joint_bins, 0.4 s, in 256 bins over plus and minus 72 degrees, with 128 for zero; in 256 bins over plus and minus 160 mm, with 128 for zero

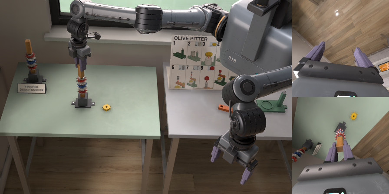R joints 110 7 108 76 75 24 -172, 478 -578 244, 0 0 -100, 1 100 0, 22. L joints 136 10 -145 58 -84 60 119, 593 245 461, 0 0 -100, 0 100 0, 94. Torso joints 539. Base. Camera 1263 458 1390, -54 -44 -72, -69 72 7

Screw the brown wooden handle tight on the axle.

132 130 134 129 121 134 163 53 128 128 128 128 128 128 128 255 128 128 128 128
